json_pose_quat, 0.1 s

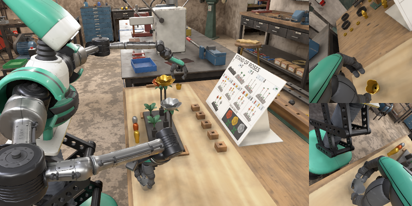R 380 -312 43, 1 0 -100, -48 88 0, 30, tips 15 25 124, 24 70 125, 6 69 125, -10 40 63, -21 39 57. L 651 465 88, 0 0 -100, -100 -6 0, 43, tips 15 -18 125, 24 -76 126, 6 -76 125, -10 -40 66, -21 -39 59. Base. Camera 360 -895 598, 9 89 -44, 99 -12 -4
{"right": {"position": [0.380, -0.312, 0.043], "rotation": [0.004, -0.250, 0.968, 0.001], "gripper": 0.030, "thumb": [0.015, 0.025, 0.124], "index": [0.024, 0.070, 0.125], "middle": [0.006, 0.069, 0.125], "ring": [-0.010, 0.040, 0.063], "little": [-0.021, 0.039, 0.057]}, "left": {"position": [0.651, 0.465, 0.088], "rotation": [0.002, -0.728, 0.686, 0.000], "gripper": 0.043, "thumb": [0.015, -0.018, 0.125], "index": [0.024, -0.076, 0.126], "middle": [0.006, -0.076, 0.125], "ring": [-0.010, -0.040, 0.066], "little": [-0.021, -0.039, 0.059]}, "base": [0.000, 0.000, 0.000]}

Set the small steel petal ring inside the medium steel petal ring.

{"right": {"position": [0.380, -0.312, 0.052], "gripper": 0.015, "thumb": [0.015, 0.030, 0.123], "index": [0.023, 0.067, 0.124], "middle": [0.006, 0.067, 0.124], "ring": [-0.010, 0.040, 0.061], "little": [-0.021, 0.040, 0.055]}}
